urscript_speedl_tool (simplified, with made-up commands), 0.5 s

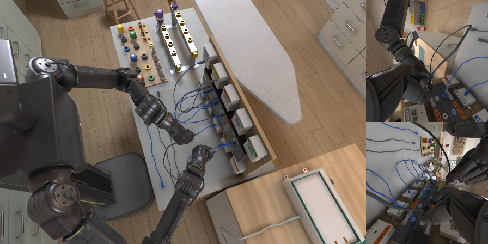R 105 809 218, 70 67 23, -31 0 95, 1, tips 5 28 105, 14 45 106, 6 38 53, -8 36 47, -18 35 42. L 32 765 278, 70 67 25, -32 -1 95, 1, tips 14 -30 104, 13 -49 105, 5 -38 53, -9 -36 47, -18 -36 43. Base. Camera 1046, 0 92 40, 100 0 0

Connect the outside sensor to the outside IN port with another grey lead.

right: speedl(in_tool([-0.038, 0.042, 0.106, -0.01, 0.01, -0.01]), a=5)
right: rq_move(255)
right: set_thumb([0.000, 0.000, 0.000])
right: set_index([0.000, 0.000, 0.000])
right: set_middle([0.000, 0.000, 0.000])
right: set_ring([0.000, 0.000, 0.000])
right: set_little([0.000, 0.000, 0.000])
left: speedl(in_tool([-0.128, -0.035, 0.121, 0.00, 0.00, 0.00]), a=5)
left: rq_move(254)
left: set_thumb([0.000, 0.000, 0.000])
left: set_index([0.000, 0.000, 0.000])
left: set_middle([0.000, 0.000, 0.000])
left: set_ring([0.000, 0.000, 0.000])
left: set_little([0.000, 0.000, 0.000])
set_base([0.000, 0.000, 0.000])
